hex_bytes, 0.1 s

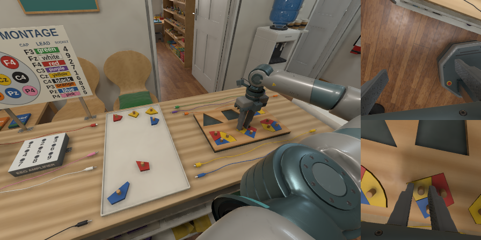R 299 514 544, 0 100 0, 94 0 33, 28. L -530 327 -135, 0 100 0, 71 0 71, 128. Base. Head -45 41. Camera 555, 0 66 75, 100 0 0

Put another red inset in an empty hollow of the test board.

7F678A75F8028077E4C88800800800800800800000800800800800800
